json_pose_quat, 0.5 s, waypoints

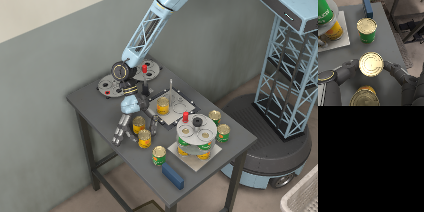R 857 212 52, -2 65 -76, 100 3 0, 50, tips 0 -37 176, 30 121 160, 0 35 178, -30 121 160. Base. Camera 1225 1204 1324, -28 -63 -72, -91 41 0
{"arm": {"position": [0.857, 0.212, 0.052], "rotation": [0.246, -0.654, -0.674, -0.240], "gripper": 0.050, "thumb": [0.000, -0.037, 0.176], "index": [0.030, 0.121, 0.160], "middle": [0.000, 0.035, 0.178], "ring": [-0.030, 0.121, 0.160]}, "base": [0.000, 0.000, 0.000]}

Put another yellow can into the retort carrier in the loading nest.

{"arm": {"position": [0.856, 0.212, 0.092], "rotation": [0.253, -0.655, -0.670, -0.241], "gripper": 0.035, "thumb": [0.000, -0.021, 0.172], "index": [0.030, 0.106, 0.170], "middle": [0.000, 0.012, 0.171], "ring": [-0.030, 0.106, 0.170]}, "base": [0.001, 0.000, -0.001]}
